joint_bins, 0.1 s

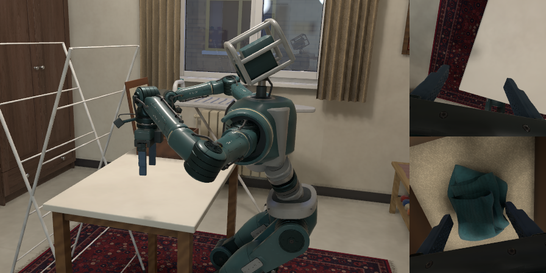R joints 117 54 -125 90 -74 78 -61, 500 -341 55, 1 0 -100, -100 -1 -1, 85. L joints 96 86 -68 123 106 -113 48, 311 372 164, -1 1 -100, 12 -99 -1, 90. Torso joints 271. Base. Camera -142 1445 550, 24 -94 -24, -97 -26 3

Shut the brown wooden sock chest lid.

135 129 133 127 130 135 128 197 128 128 128 128 128 128 128 208 128 128 128 128
